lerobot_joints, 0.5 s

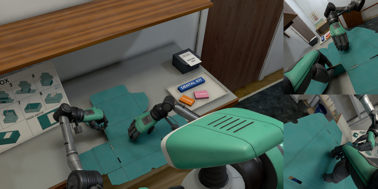R joints 42 25 -34 98 61 -76 -56, 529 -50 18, 27 1 -96, 2 100 2, 62, tips 15 8 124, 21 85 125, 4 86 125, -12 86 122, -27 88 110. L joints 70 16 -34 44 87 -89 -75, 619 100 65, -6 -24 -97, -3 97 -24, 0, tips 14 -41 121, 17 -52 122, 7 -45 63, -10 -41 57, -22 -41 51. Torso joints 211. Base. Camera -205 362 1110, 62 -35 -70, -50 -87 -1
{"right_j1.pos": 42.4, "right_j2.pos": 24.8, "right_j3.pos": -33.9, "right_j4.pos": 97.6, "right_j5.pos": 60.9, "right_j6.pos": -75.9, "right_j7.pos": -55.8, "right_grip.pos": 65, "right_thumb_x.pos": 15.4, "right_thumb_y.pos": 8.3, "right_thumb_z.pos": 124.4, "right_index_x.pos": 21.4, "right_index_y.pos": 85.4, "right_index_z.pos": 125.1, "right_middle_x.pos": 4.2, "right_middle_y.pos": 85.8, "right_middle_z.pos": 125.2, "right_ring_x.pos": -12.3, "right_ring_y.pos": 86.0, "right_ring_z.pos": 121.6, "right_little_x.pos": -27.3, "right_little_y.pos": 87.6, "right_little_z.pos": 109.6, "left_j1.pos": 70.4, "left_j2.pos": 16.3, "left_j3.pos": -33.7, "left_j4.pos": 44.4, "left_j5.pos": 87.3, "left_j6.pos": -88.6, "left_j7.pos": -74.9, "left_grip.pos": 0, "left_thumb_x.pos": 14.1, "left_thumb_y.pos": -41.0, "left_thumb_z.pos": 121.1, "left_index_x.pos": 17.0, "left_index_y.pos": -52.4, "left_index_z.pos": 121.8, "left_middle_x.pos": 6.6, "left_middle_y.pos": -45.0, "left_middle_z.pos": 62.8, "left_ring_x.pos": -9.6, "left_ring_y.pos": -41.5, "left_ring_z.pos": 56.8, "left_little_x.pos": -21.7, "left_little_y.pos": -41.2, "left_little_z.pos": 51.4, "t1.pos": 211.4, "forward.pos": 0.0, "left.pos": 0.0, "turn_left.pos": 0.0}

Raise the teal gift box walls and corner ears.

{"right_j1.pos": 42.0, "right_j2.pos": 24.4, "right_j3.pos": -34.9, "right_j4.pos": 95.9, "right_j5.pos": 60.2, "right_j6.pos": -75.4, "right_j7.pos": -56.9, "right_grip.pos": 65, "right_thumb_x.pos": 17.2, "right_thumb_y.pos": 10.2, "right_thumb_z.pos": 124.2, "right_index_x.pos": 25.2, "right_index_y.pos": 89.7, "right_index_z.pos": 125.5, "right_middle_x.pos": 4.3, "right_middle_y.pos": 85.8, "right_middle_z.pos": 125.2, "right_ring_x.pos": -12.2, "right_ring_y.pos": 86.1, "right_ring_z.pos": 121.6, "right_little_x.pos": -27.1, "right_little_y.pos": 87.1, "right_little_z.pos": 109.4, "left_j1.pos": 75.3, "left_j2.pos": 13.0, "left_j3.pos": -38.6, "left_j4.pos": 40.3, "left_j5.pos": 82.5, "left_j6.pos": -91.4, "left_j7.pos": -74.7, "left_grip.pos": 0, "left_thumb_x.pos": 20.2, "left_thumb_y.pos": -69.4, "left_thumb_z.pos": 106.1, "left_index_x.pos": 23.2, "left_index_y.pos": -24.3, "left_index_z.pos": 104.9, "left_middle_x.pos": 6.6, "left_middle_y.pos": -44.6, "left_middle_z.pos": 63.1, "left_ring_x.pos": -10.6, "left_ring_y.pos": -42.2, "left_ring_z.pos": 56.0, "left_little_x.pos": -21.4, "left_little_y.pos": -41.2, "left_little_z.pos": 51.3, "t1.pos": 210.4, "forward.pos": 0.0, "left.pos": -0.1, "turn_left.pos": 0.0}
